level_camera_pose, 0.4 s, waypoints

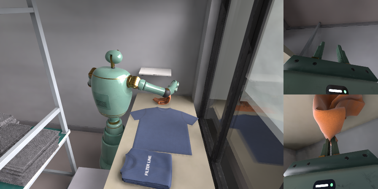R 350 934 1821, -10 80 59, -97 -21 12, 7. L -295 1064 1849, 13 95 28, -90 0 44, 39. Base. Camera 1877, 0 47 88, 100 -1 0
R588734705490580559403479512007 L426766712513595528410500544039 B500500500

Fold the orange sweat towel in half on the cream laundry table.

R597745704485579560405473513004
